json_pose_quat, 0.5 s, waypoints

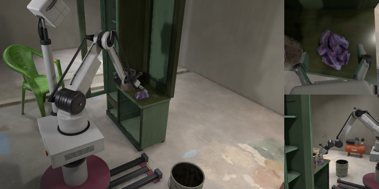R 750 373 603, 62 16 -77, 24 -97 0, 126. Camera -229 -1144 1521, 48 74 -47, 85 -53 4
{"arm": {"position": [0.750, 0.373, 0.603], "rotation": [0.043, -0.934, -0.115, -0.337], "gripper": 0.126}}

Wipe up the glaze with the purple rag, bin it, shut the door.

{"arm": {"position": [0.756, 0.375, 0.588], "rotation": [0.042, -0.933, -0.115, -0.337], "gripper": 0.086}}
